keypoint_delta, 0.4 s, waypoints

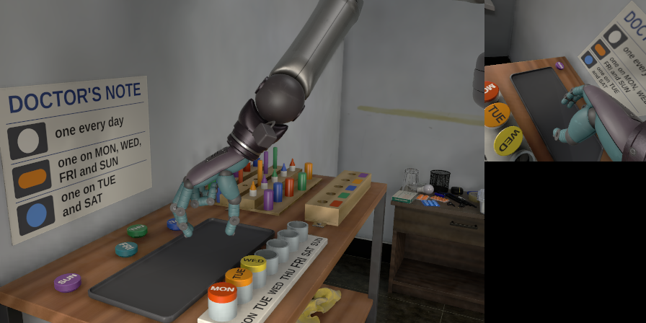R -54 287 712, 0 100 0, -100 0 0, 52, tips 15 13 125, 24 80 125, 6 80 125, -10 41 64, -22 40 58. Base. Camera 362, 0 24 97, 100 0 0

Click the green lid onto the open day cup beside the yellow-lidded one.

R375522620494500509504499490t500500500i500501500m500500501r500499502l500500501 B500500500
